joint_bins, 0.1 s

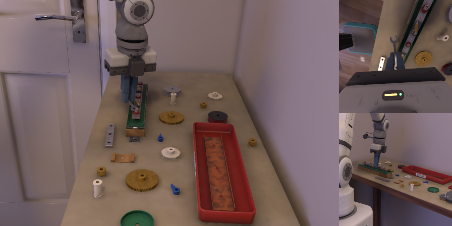R joints -11 20 115 9 47 -96, 503 110 62, -5 10 -99, 98 19 -3, 6. Torso joints 435. Base. Camera 367 -687 444, 26 85 -47, 96 -27 5

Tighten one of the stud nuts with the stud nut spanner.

128 128 128 129 125 137 0 128 128 128 128
